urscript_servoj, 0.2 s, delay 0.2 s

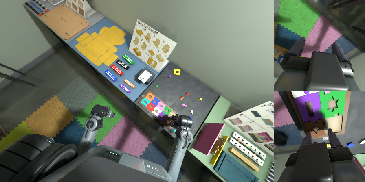R joints -23 -6 10 119 -18 -96 -58, 293 -260 44, 0 0 -100, 91 -42 0, 59. L joints -41 -3 3 132 -6 -90 1, 199 250 58, 0 0 -100, 0 -100 0, 94. Torso joints 490. Base. Camera 210 15 834, 30 9 -95, 29 -96 0
servoj([-0.4036, -0.1100, 0.1670, 2.0805, -0.3134, -1.6679, -1.0180]) # right
rq_move(96) # right
servoj([-0.7237, -0.0480, 0.0541, 2.2965, -0.0970, -1.5715, 0.0248]) # left
rq_move(0) # left
set_torso([0.490])
set_base([0.000, 0.000, 0.0000])

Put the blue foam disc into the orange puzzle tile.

servoj([-0.2294, -0.1407, 0.3934, 1.9727, -0.2960, -1.7136, -1.1815]) # right
rq_move(146) # right
servoj([-0.7245, -0.0476, 0.0535, 2.2967, -0.0970, -1.5712, 0.0255]) # left
set_base([0.000, 0.000, 0.0002])
